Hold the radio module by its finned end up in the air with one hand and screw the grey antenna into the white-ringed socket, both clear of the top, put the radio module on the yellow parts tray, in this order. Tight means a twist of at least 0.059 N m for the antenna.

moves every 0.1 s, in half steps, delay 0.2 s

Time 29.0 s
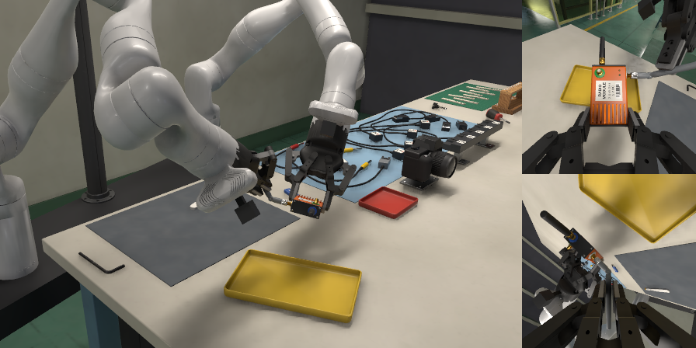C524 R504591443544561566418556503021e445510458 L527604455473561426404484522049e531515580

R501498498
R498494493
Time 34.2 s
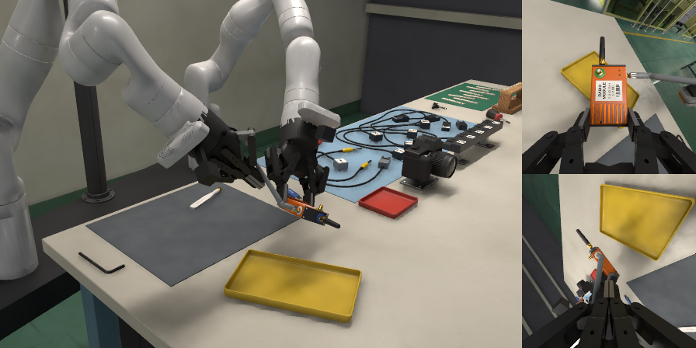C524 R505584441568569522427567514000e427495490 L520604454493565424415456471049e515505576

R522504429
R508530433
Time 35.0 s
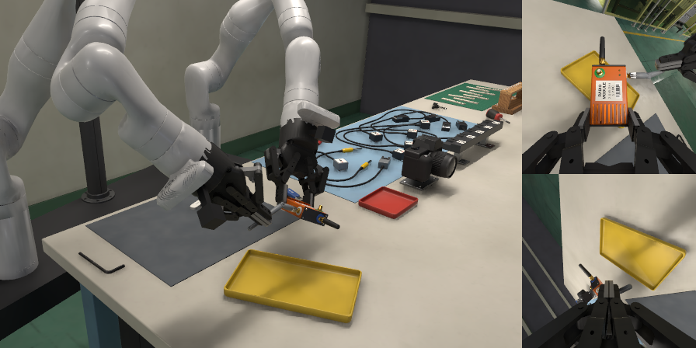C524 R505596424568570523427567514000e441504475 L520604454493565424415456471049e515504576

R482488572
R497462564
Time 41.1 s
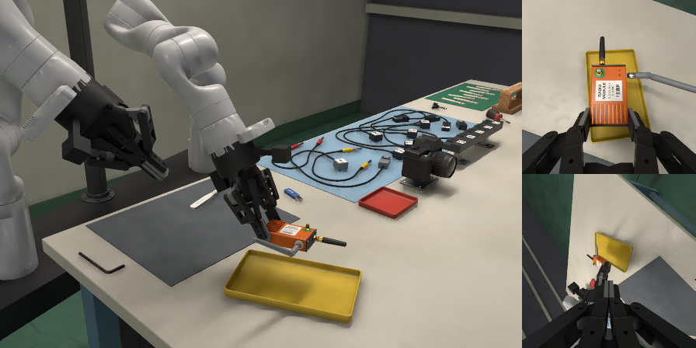C524 R466571416570571509428568514000e405485481 L509609437547585476462494407049e437541526

R449474455496504501500 L500546494506488500500
R474488477 L501524498
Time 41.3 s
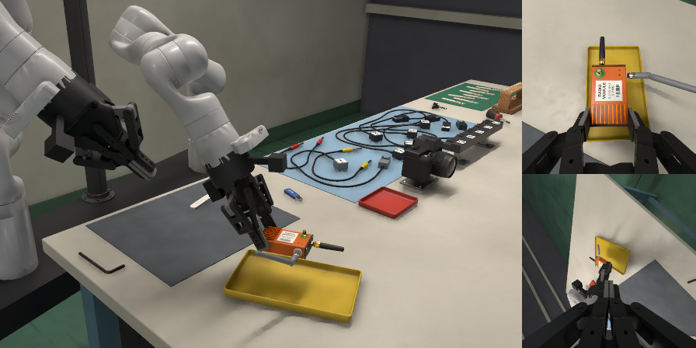C524 R462570413569572507428568514000e405485480 L507612436548586482468498405049e439544523

hold
hold
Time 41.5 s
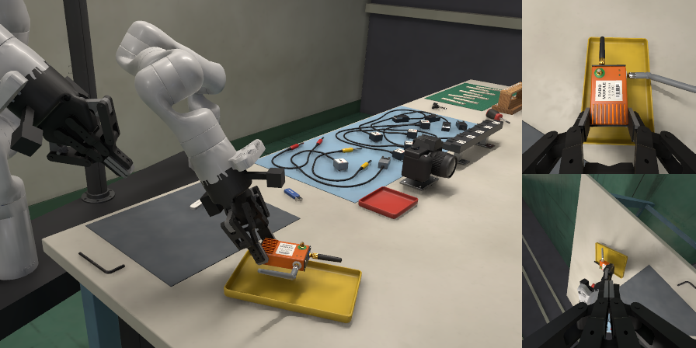C524 R456567407570572504429568515000e404485478 L507618435549586487473501404049e442551520

hold
hold
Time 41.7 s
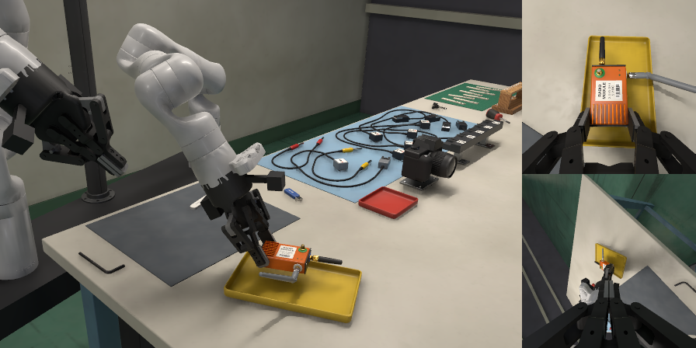C524 R456567407569572505428568514000e404485478 L507617435549586487473500404049e442550520

hold
R502500501
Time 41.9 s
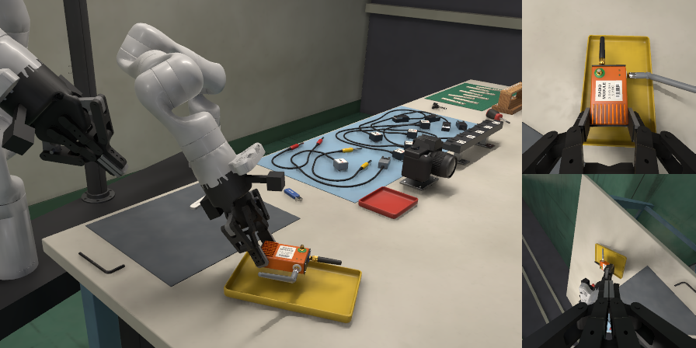C524 R456567407569572505428568514000e404485478 L507618435549586487473501404049e442550520

hold
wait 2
R500500500500502500540 L501514496
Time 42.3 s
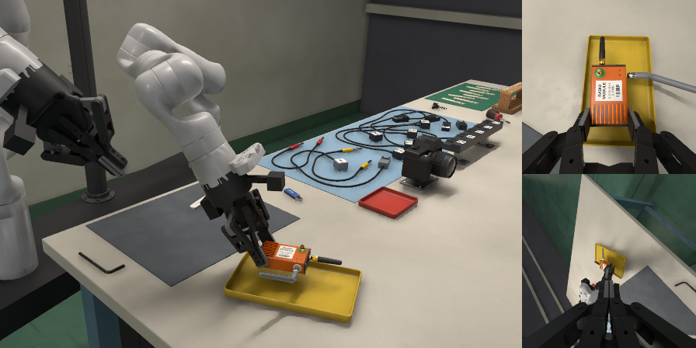C524 R456567407569572505428568514000e404485478 L507618435549586487473500404049e442550520

R500500500500502500540 L502528494
R500500500500500500540 L503532497502500501500
R500500500500500500540 L503520499
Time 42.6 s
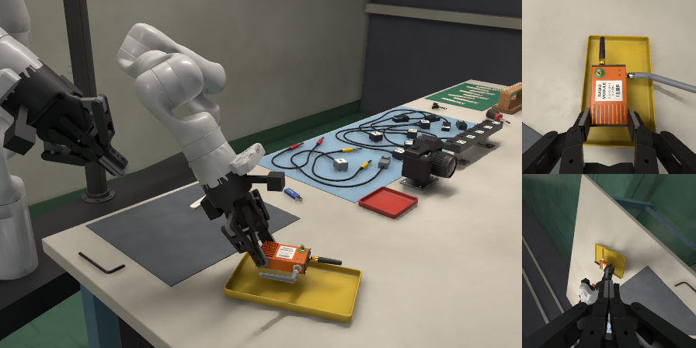C524 R456567407569572504428568515000e404485478 L507620434549586487473500404049e443552519

R500500500500500500540 L503512499
R499500502500500500540 L500514500
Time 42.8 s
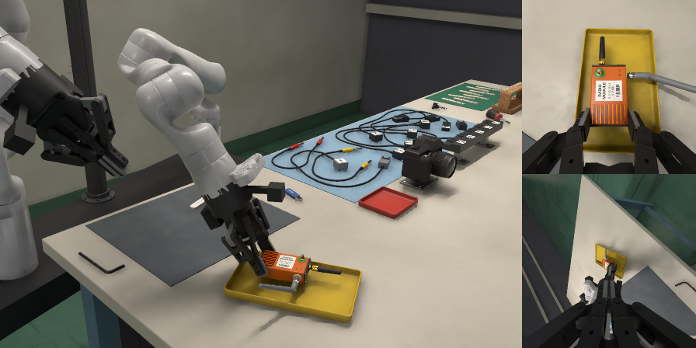C524 R456567407569572504428568515006e404485478 L507623434549586487473501404049e443553519

R500500500500500500540
R500500500500500500537 L498500499
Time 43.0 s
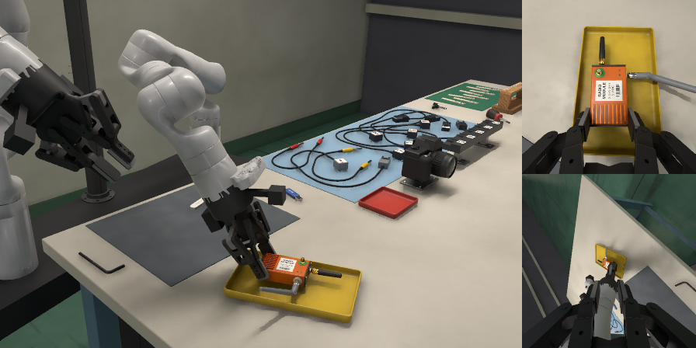C524 R456567407569572504428568515041e404485478 L508624434549586487473501404049e443554519

L500500500
hold
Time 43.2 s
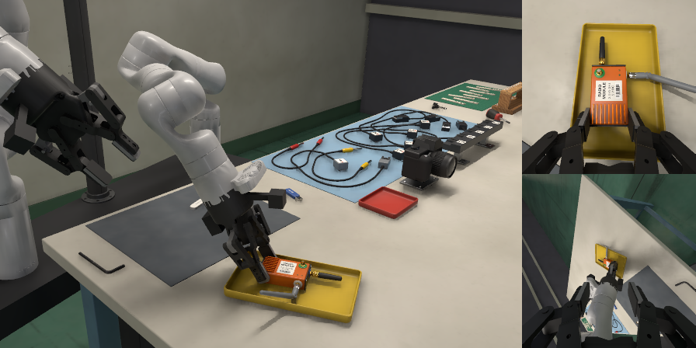C524 R456567407569572504428568515063e404485478 L508625434549586487473501404049e443554519

L500500500500500500511
hold
